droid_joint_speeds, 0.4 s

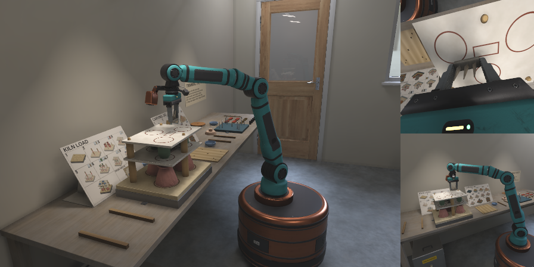R joints -31 13 69 0 98 52, 679 368 340, 0 -1 -100, 36 93 -1, 59. Base. Camera 533 1759 648, 1 -96 -27, -100 0 -3

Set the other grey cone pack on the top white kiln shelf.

[-0.08, 0.11, -0.05, 0.00, -0.06, 0.13, 0.56, 0.000, 0.000, 0.000]
